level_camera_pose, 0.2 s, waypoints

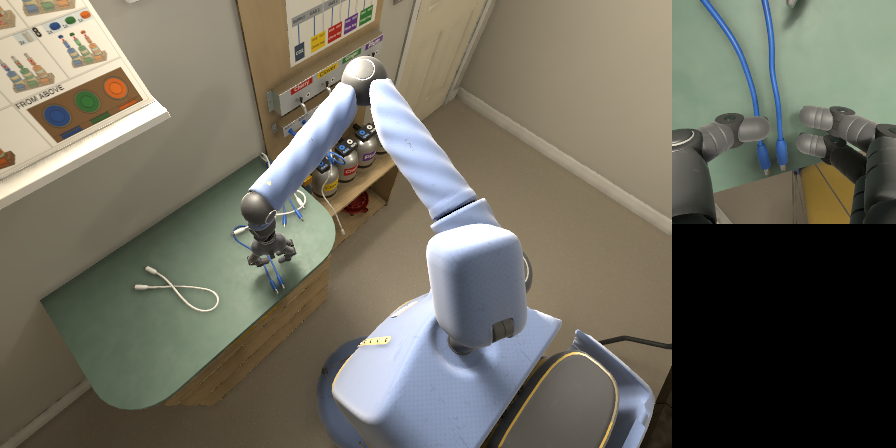R -165 1102 451, 1 100 0, 93 -1 36, 26, tips 0 -25 159, 15 24 160, -15 24 160. Base. Camera 1950, 4 88 48, 100 -5 0
R459775363501600500593499536026t500500500i500500500m500500500 B500500500

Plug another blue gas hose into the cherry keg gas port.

R457781366500600501596500527023t500500499i500499499m500498499
